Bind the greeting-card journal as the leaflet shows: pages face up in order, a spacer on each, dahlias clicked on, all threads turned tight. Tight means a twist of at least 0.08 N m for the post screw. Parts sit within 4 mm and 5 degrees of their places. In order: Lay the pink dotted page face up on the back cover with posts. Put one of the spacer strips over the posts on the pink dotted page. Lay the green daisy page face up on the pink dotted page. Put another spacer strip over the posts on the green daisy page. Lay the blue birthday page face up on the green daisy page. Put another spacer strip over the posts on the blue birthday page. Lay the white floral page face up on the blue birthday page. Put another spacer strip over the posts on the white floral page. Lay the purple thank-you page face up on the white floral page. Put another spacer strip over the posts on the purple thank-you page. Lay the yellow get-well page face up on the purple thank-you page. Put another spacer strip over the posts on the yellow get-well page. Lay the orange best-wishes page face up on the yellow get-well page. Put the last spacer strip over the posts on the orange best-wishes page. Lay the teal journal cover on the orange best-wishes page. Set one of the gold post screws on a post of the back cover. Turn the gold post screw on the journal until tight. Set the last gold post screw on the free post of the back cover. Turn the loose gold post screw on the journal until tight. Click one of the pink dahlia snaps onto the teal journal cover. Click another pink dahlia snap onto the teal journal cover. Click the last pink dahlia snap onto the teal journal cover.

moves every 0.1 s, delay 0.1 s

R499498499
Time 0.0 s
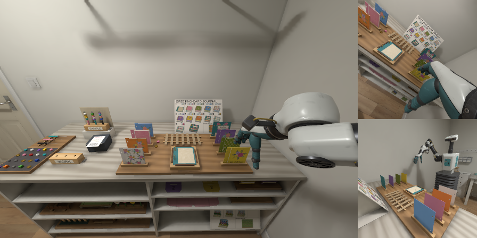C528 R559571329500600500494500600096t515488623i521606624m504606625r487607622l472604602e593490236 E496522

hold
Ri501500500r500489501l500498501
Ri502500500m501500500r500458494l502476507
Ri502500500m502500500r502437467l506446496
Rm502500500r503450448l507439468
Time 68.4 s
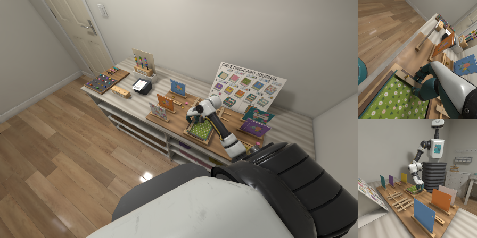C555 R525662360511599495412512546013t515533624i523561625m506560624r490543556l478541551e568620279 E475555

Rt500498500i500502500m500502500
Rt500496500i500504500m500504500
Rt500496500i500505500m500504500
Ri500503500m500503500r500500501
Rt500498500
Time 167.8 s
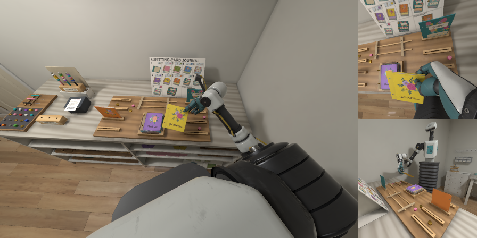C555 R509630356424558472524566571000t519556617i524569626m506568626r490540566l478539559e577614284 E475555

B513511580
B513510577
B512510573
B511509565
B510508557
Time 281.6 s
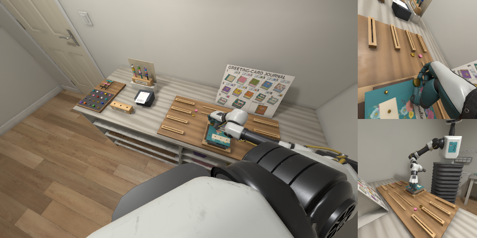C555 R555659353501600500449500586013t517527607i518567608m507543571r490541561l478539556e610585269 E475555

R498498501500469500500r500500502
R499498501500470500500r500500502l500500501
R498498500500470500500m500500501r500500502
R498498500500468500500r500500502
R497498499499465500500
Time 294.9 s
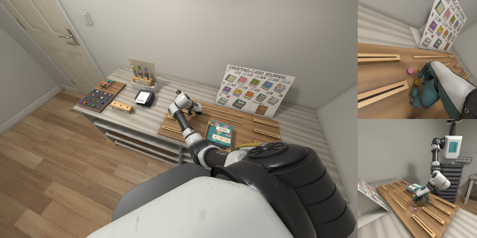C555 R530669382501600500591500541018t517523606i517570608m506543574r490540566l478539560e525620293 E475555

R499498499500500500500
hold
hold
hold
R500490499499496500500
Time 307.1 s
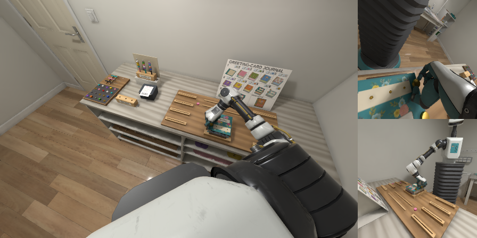C555 R552659352500600500409500459009t517530607i518563608m507544563r490542556l478542551e590601291 E475555

R502501500500551500500
R502501500500550500500
R502501500501544500500
R502500500501538500500
R501500499500534500500
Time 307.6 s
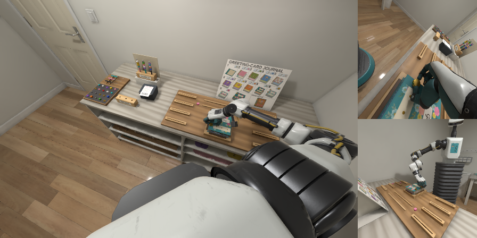C555 R553659353501600500406500534009t518530606i518563608m507544563r490542556l478542551e609582281 E475555

R501501499500532500500
R501500499500532500500
R500500499500533500500
R500500499500534500500
R500500499501537500500
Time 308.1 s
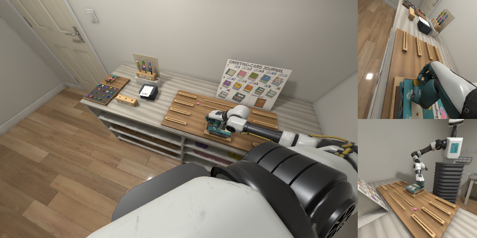C555 R553659353500600500437500577009t518530606i518563608m507544563r490542556l478542551e611581274 E475555

R501501498500546500500
R500501498500555500500
R500501498500560500500
R500501498500561499500
R499501498500561499500
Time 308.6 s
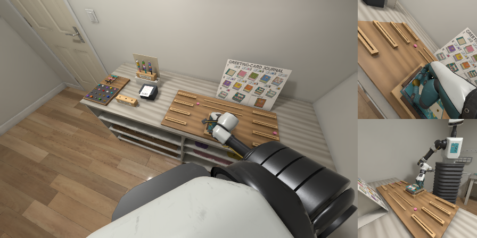C555 R554659352499600501512500599009t518530606i518563608m507544563r490542556l478542551e594608258 E475555

R499501498499561499500
R498501498499560500500
R498501499499560500500
R498501499499560499500
R498500499499552499500
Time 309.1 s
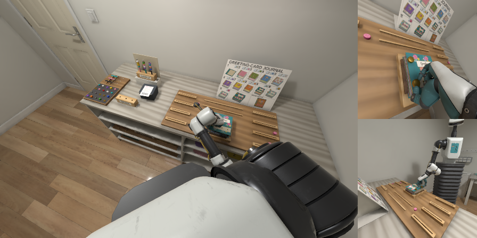C555 R554659351499600501589501545009t517530607i518563608m507544563r490542556l478542551e557627262 E475555

R498500499499533499500
hold
hold
hold
hold
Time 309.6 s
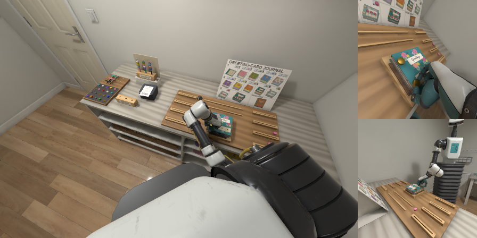C555 R554659351500600500600500508009t517530607i518563608m507544563r490542556l478542551e547627272 E475555

hold
R499499500500496500500t500507497i502491496r500501500
R499498501500489500500t500503499i501496499
R500498501500470500500t500499500i500501500r500499500
R501498501501452500500t500497500i499503500r500499500
R501498501501440500500t500496500
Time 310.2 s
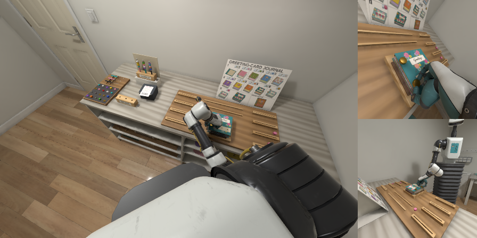C555 R554659351500600500597500524009t517529607i518563609m507544563r490542556l478542550e549628269 E475555

R501498501501436500500
R500498501501436500500t500499500i500502500m500500501r500500501l500500501
R499498501501436500500t500501500m500499505r500500503l501498503
R498498501500438500500m500500506r500499503l501498505
R498498501500440501500m500500506r500499507l501497504
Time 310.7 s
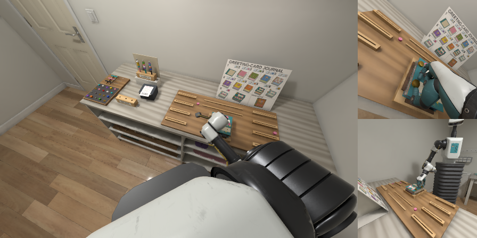C555 R554659352501600500531499595015t517526607i517567608m507544565r490542557l478541552e580618256 E475555

R497498501500446501500i500500499m500500506r500499505l500499505
R497498501500451501500r500500504
R497498501500455501500m500500503r500500502l500501503
R498498502499460501500r500500502l501500502
R498498502499465501500
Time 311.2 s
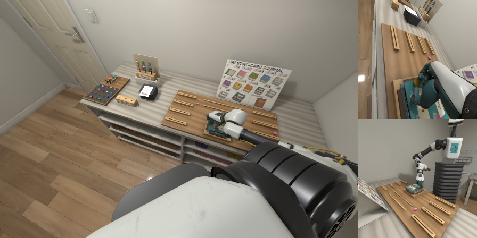C555 R553659352501600501446500584014t517527607i517567607m507544573r490541564l478539558e610586269 E475555

R498498502500469500500
R499498501500470500500
R499498500500469500500
R498498500500466500500
R496498499500464500500
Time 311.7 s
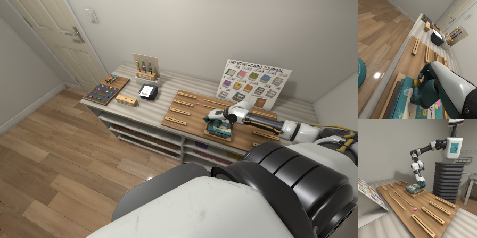C555 R553659352501600500411501545014t517527607i517567607m507544574r490540566l479539560e611576280 E475555

R496498499499463501500
R496498499499458501500
R497498499500454500500
R497499499500449500500
R498499499500447499500
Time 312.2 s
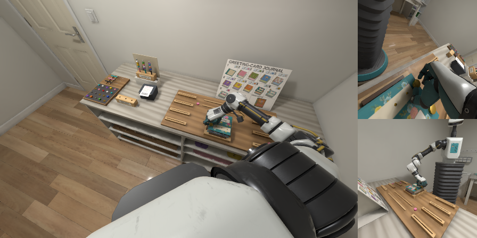C555 R552658352499600501402500482014t517527607i517567607m507544574r490540566l479539560e599593286 E475555

R497499499499453499500
R498498499499471499500
hold
hold
R501499498
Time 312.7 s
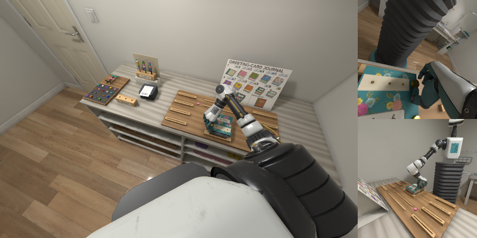C555 R552658352499600500429499430014t517527607i517567607m507544574r490540566l479539560e582605294 E475555

Rt500503499i500497500
R500500499501507499500t501505500i501495501
R500501500501515499500i501495500
R500501499500530499500t500499500i500495500
R501500499500543500500t500500499i500498499
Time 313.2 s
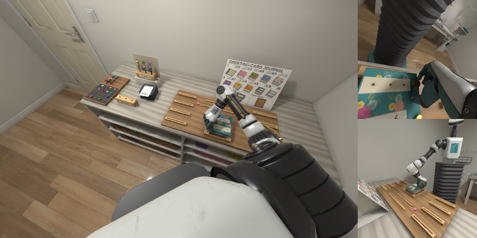C555 R552659352500600501423500436009t517529607i518564608m507544574r490540566l479539560e584604293 E475555

R502499499500551500500t501506497i501493497m500500498r500500498l500501498
R502499500501552500500t502509496i502493496m500500497r500500497l500500497
R502500500501550500500t502509497i502490496m500500497
R501500500501544500500t501509496i502489495m500500497r500500497l500500498
R501500499500537501500t501510496i502488495m500500497r500500497l501501498
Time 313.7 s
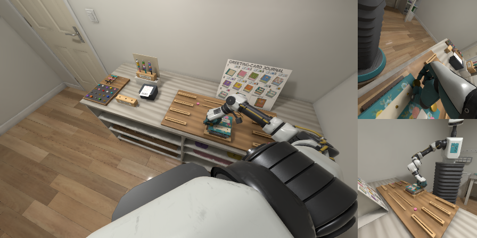C555 R553659352501600500400501507009t518530606i518564608m507544571r490540563l479539557e605587283 E475555

R501500499500533501500i502488494m500500497l501501498
R501500499500532500500t501511495i502487493m500500497r500501497l500501498
R500500499501531500500
R500500499501531500500t500512495i501486493m500500497l500501498
R500500499501532500500t500513494m500501498r500501498
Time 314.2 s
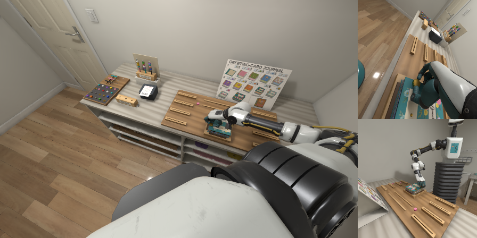C555 R553659352501600500419501558009t518530606i519563608m507544567r490541559l479540554e612577278 E475555

R500500499500533500500i502485492m500501498l500501498
R500500499500541500500
R500500499500550500500t501515493i503484491m500500499r499501499
R500500499501556500500
R500500499501558499500
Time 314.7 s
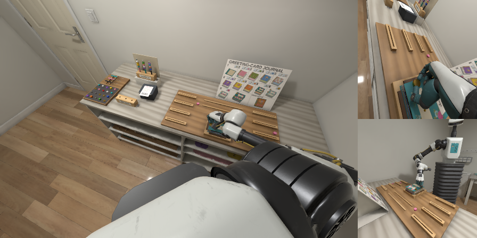C555 R553659352500600500468500595009t518530606i517563608m507545564r490542557l478542552e605594263 E475555

R500500499501559499500
R500500499500561499500
R499500499500562500500
R499501499500563500500
R498501499500563500500
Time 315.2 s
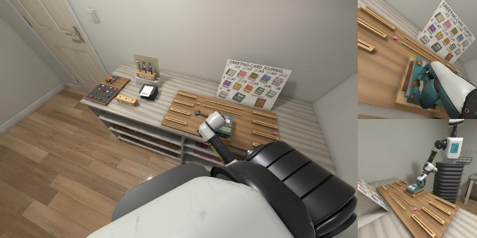C555 R554659352500600501560500580009t518530606i518563608m507545564r489543557l478542552e568624257 E475555

R498500499499562499500
R498500499499549499500
R499500499499527499500
hold
hold
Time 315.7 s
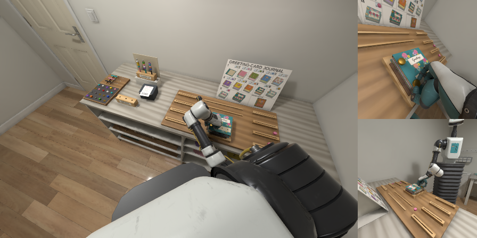C555 R554659351500600501600499508009t517530606i518563608m507545564r489543557l478542552e547627272 E475555

hold
R500499499500496500500t500511495i502488494m500500499
R500499500500489500500t500503499i501496499m500500499
R500499500500470500500t500499500i500501500m500500501
R501499500500451500500t500496501i500504500m500500501
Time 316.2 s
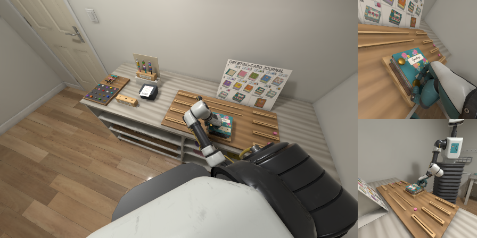C555 R554659351500600500599500513009t518530607i518563608m507545563r489543557l478542552e548628271 E475555

R501499500500439500500
R501498501501436500500t500497500
R500498502501436500500t500500499m500500501r500499501l500499501
R499498502501436500500m500499505r500498503l501498503
R498498501500437500500i500500499m500500506r501497504l500499502
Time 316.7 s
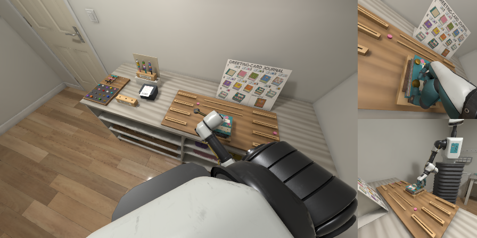C555 R554659352501600500551500586015t518526607i518567608m507545564r490542557l478541552e571623256 E475555

R497498501500440501500m500500506r500499506l501499505
R497498501500445501500m500500505
R497498501500449501500m500499504r500501503l501499504
R497498501500452501500r500500502l500500502
R497498501499458501500r500500502l500500502
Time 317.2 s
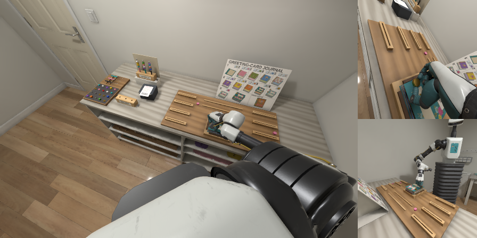C555 R553659352501600500460500592014t518527606i518567607m507544573r490540564l479539558e607592265 E475555

R498498502500464501500
R498498502500468500500
R498498501500469500500
R498498500499468500500
R497497500499466501500
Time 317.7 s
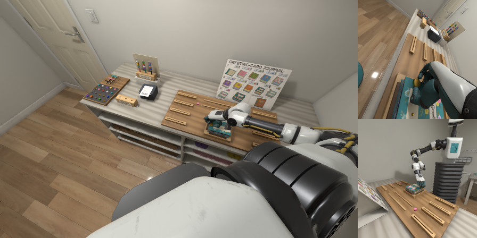C555 R553659352501600500415501553014t518527606i518567607m507543574r490540566l479539560e612577279 E475555

R496497499500464501500
R496498499500462500500
R497499499500457500500
R497499499499453500500
R497498499499449500500
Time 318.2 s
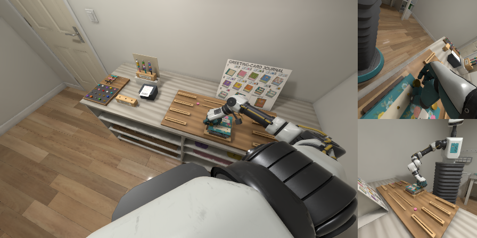C555 R553659352501600501400501496014t518527606i518567607m507543574r490540566l479539560e603590284 E475555

R497498499499447499500
R497498499500456499500
R498499499499474499500
hold
hold
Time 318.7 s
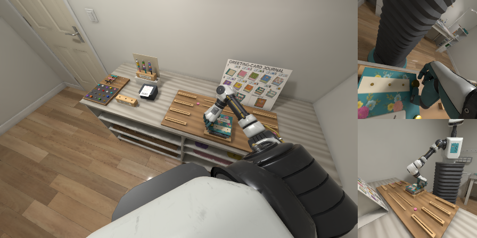C555 R552658352499600501428500431014t518527606i518567607m507543574r490540566l479539560e582605294 E475555

hold
hold
hold
R499499499501508499500t500505500i500495500
R500500499501518500500
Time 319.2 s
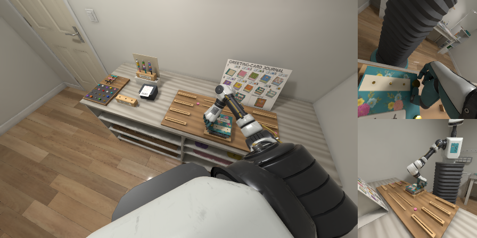C555 R552659352500600500429500430014t518527606i518567607m507543574r490540566l479539560e581606295 E475555

R501500499501533500500i500495500
R501500500500544500500t500499500i500499500
R501499499500551500500t501505497i501494497m500500499r500500499l500500499
R502500499500553501500t502511495i502489494m500500497r500500497l501500497
R502499499501550501500t502514494i502487493
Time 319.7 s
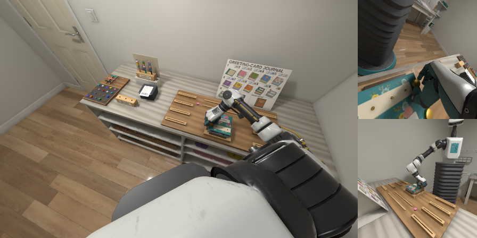C555 R552659352502600500403502476009t517529606i518563608m507543574r490540566l478539560e597596287 E475555

R501499499501543501500i503486493m500500497r500500497l501501497
R501500499501536500500t502515493i503484492m500500497r500500497l501500498
R500500499500533500500t503515493m500500497l500500498
R500500499500531500500m500500497r500500497l500500498
R500500499500531501500
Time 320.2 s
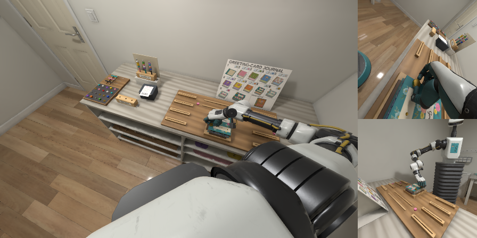C555 R553659352501600500410501543008t517530606i518564608m507543568r490540561l479540555e611578280 E475555

R500500499501531501500m500500497r500501497l500501498
R500500499501531500500
R500500498501535500500
R499500498500543500500m500501498r500501498l500501498
R499500498500552500500
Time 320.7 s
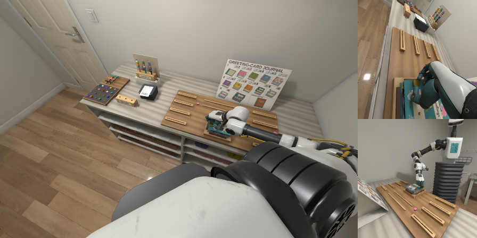C555 R553659352500600500442500582008t518530606i518563608m507543565r490541558l478541553e610584270 E475555

R499500499500556500500
R499500499501557500500t501515493m500501499r499502499
R499500499500559499500
R498501499500561499500
R498501499499563499500
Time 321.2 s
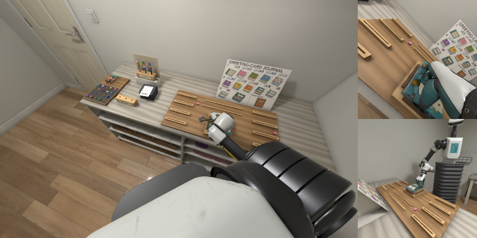C555 R554659352500600501527499596009t518530607i518563608m507545563r490543556l478542551e583616255 E475555

R498501499500563500500
R498501499500563500500
R497501499499562499500
R498500500499545499500
R498500500499523499500
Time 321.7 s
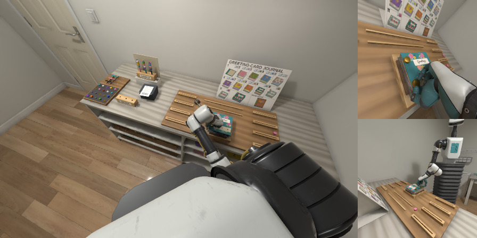C555 R554659351500600501596500527009t517530607i518563608m507545563r489543556l478542551e551628268 E475555

hold
hold
R500500500500496500500t503513494i503486493
R500499500500489500500t501506498i501494498
R500499500500470500500t500499500i500501500
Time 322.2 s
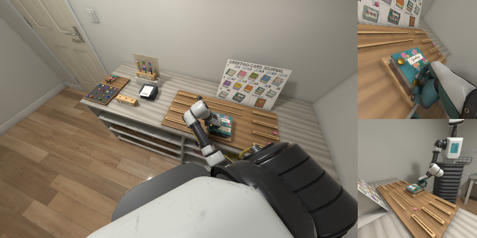C555 R554659351500600501600500509009t517530607i518563608m507545563r489543556l478542551e547628272 E475555

R501499501499452499500t499497500i499503500
R501500501500440499500t499497500i499504500
R501499501500437499500
R500498500500436500500i500501500
R499498501500436500500t500499500
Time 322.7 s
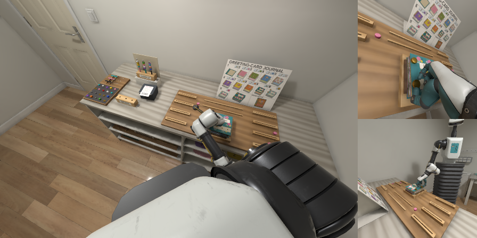C555 R554659351501600500568499573014t516527607i517567608m507545563r489543556l478542551e564626258 E475555

R498498501500438501500t501500500m500499504r500499502l500499501
R497498501500440501500m500499506r500498506l501498505
R497498501500445501500i500500499m500500506r500499504l500499504
R497498501500449501500m500500506r501497504l500499503
R497498502500453501500m500499505r501498504l500500502
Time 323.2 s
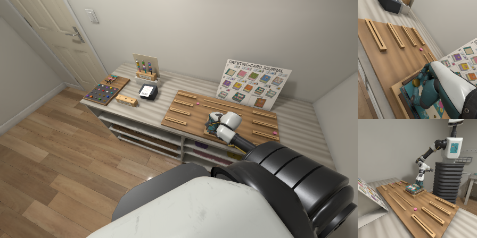C555 R554659352502600500475500597014t517526607i517567608m507544568r490542560l478540555e602598261 E475555

R498498502500459501500m500499504
R498499502499464500500r500500502l501500502
R499499501499468500500r500500502
R498498501500469500500l500500502
R499498500500468500500r500501501l500500502
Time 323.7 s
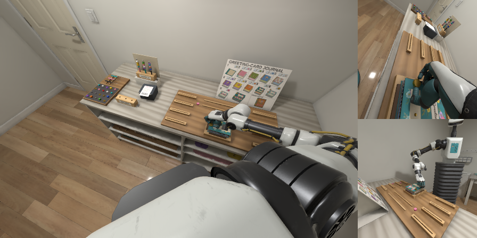C555 R553659352501600500421501561014t517527607i517567607m507543574r491540564l479540557e612578277 E475555

R497498500500466500500
R496498499499465501500l501499501
R496498499499461501500
R497498499499456500500
R497498499500451500500
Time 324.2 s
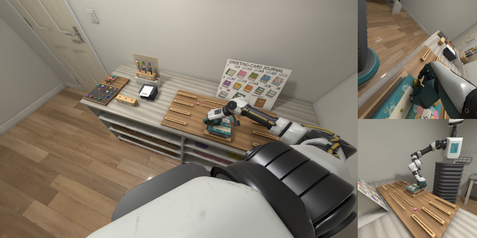C555 R553659352501600501401501510014t517527607i517567607m507543574r491540566l479539560e606586283 E475555

R497498499500448500500
R497499499500446499500
R498499499499457499500
R498498499499476498500
hold
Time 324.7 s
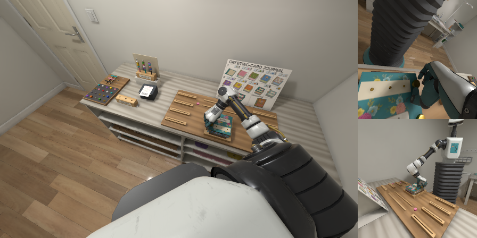C555 R552659352499600501424500435014t517527607i517567607m507543574r491540566l479539560e584604293 E475555

Rm500500501
R501499498
R500499499500502500500t501505499i501495500
R500500499500509500500
R501501500500519500500t500502500i500495500
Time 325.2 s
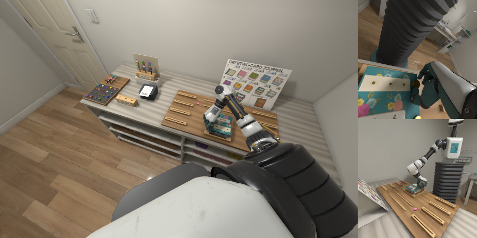C555 R552659352500600500428500430012t517527607i517566608m507543574r491540566l479539560e581606294 E475555

R501501499500534500500t500499500i499500500
R501501499500546500500t501503499i501497499m500500499l500500499
R502500499500551500500t501503499m500500497r499500498l500501498
R502500500501552500500i501496499
R502500500501549500500t501503498i500495498m500500497r500500498l500501498
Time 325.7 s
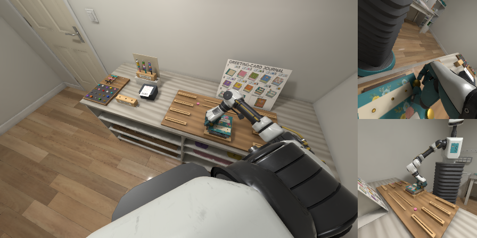C555 R553659352501600500402501478009t517529606i518563608m507543573r490540565l479539559e598595286 E475555

R501500500501542500500t500503499i500494498r500501498l500500498
R501500500500536501500t501504498i501493497m500500498r500501498
R501500500500533501500t500504498i501492497m500500498r500501498l500500498
R501500500500533500500t500505498
R501500499501532500500t499506498i501491497m500500498r500500498
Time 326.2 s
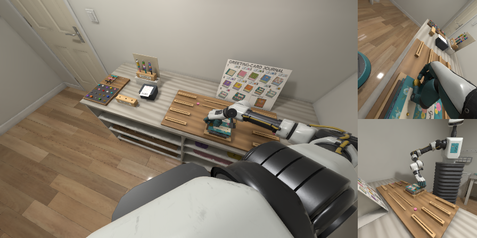C555 R553659352501600500410501544009t518530606i518564608m507544569r490541562l478540556e611578280 E475555

R500500499501532500500i502491496
R500500499501531500500t500507497i502490495l501501499
R501500499500536500500
R501500499500545500500t501508496i502489494m500501499r500501499
R501500499500553500500
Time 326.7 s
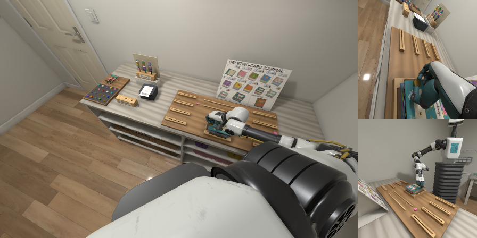C555 R553659352500600500445500583009t518530606i518564608m507544568r490541560l479541554e610585269 E475555

R500500498501557499500t499510496i502488494m500500498r500501498l500500499
R500500498501558499500
R499500498500560499500t499511495i502487493m500500498l500500499
R500500499500562500500
R499501499500562500500t500512494i502486492r500500499l500501499
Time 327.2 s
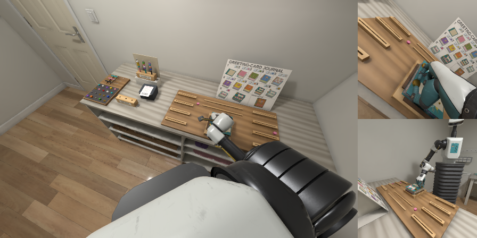C555 R554659352500600500532500595009t518530606i519563608m507544565r490542558l479541553e581618255 E475555

R499501498500562499500
R499501498499563499500t501514494i502485492m500501499r499501499
R499500499499560499500
R499500499499541499500
hold
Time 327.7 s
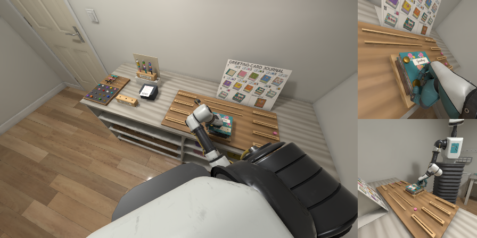C555 R554659351500600501597500523009t518530607i518563608m507545564r490543557l478542552e550628269 E475555

hold
R500500499500500500500
hold
R500500499500498500500t500507497i501492496r500500499l500500499
R500499499500494500500t499500500i500499500r500500499l500500501
